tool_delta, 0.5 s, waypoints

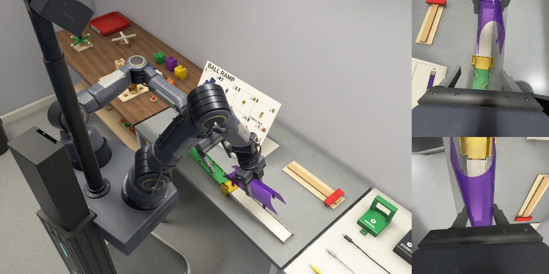R 163 1077 835, 21 98 -4, 66 -11 74, 54. L 50 1089 965, 47 78 -41, -71 6 -70, 90. Base. Camera 2015, -1 70 71, 100 1 0

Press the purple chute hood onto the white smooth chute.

R461483562502499514490 L515506568491500500500 B500500500
